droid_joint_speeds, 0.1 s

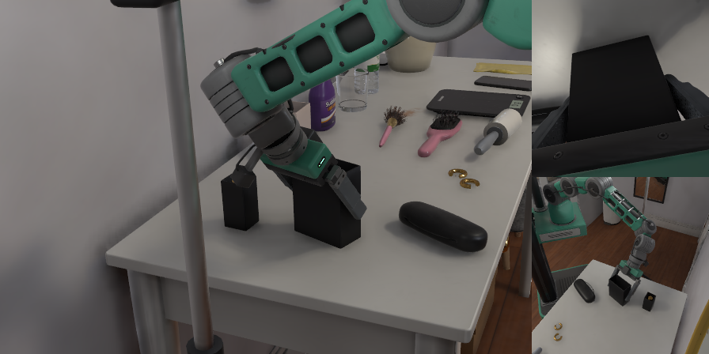R joints 52 59 6 61 58 46 -123, 229 -567 61, -54 -26 -80, 44 -90 0, 110. Torso joints 499. Camera 642 393 547, -28 -88 -39, -94 33 -5

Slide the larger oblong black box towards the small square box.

[0.22, -0.39, 0.10, 0.24, -0.66, 0.14, 0.29, 0.00, 0.000]
